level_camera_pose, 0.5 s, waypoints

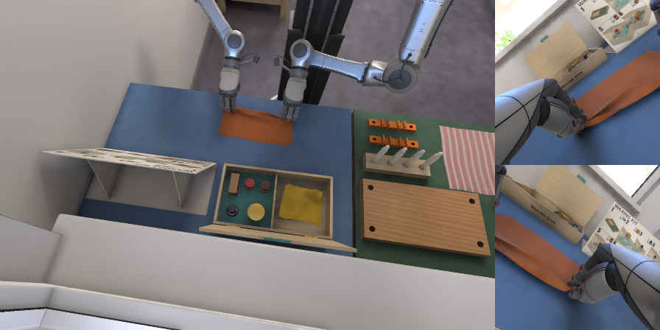R -57 903 655, -5 96 -29, -17 -30 -94, 0, tips 16 39 136, 25 52 135, 6 55 136, -11 53 132. L 152 902 616, -5 96 -29, 17 29 94, 0, tips 18 -46 134, 26 -55 136, 6 -55 135, -11 -53 132. Base. Camera 926, 0 91 42, 100 -1 0
R486726414495596471483470406000t500500500i500500500m500500500r500500500 L538726404495596471517529594000t500500500i500500500m500500500r500500500 B500500500

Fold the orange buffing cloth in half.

R486725414495596471483470406056t496475498i500534501m500532500r500534499 L538724404495596471517529594056t495533500i500468499m500468500r500466499
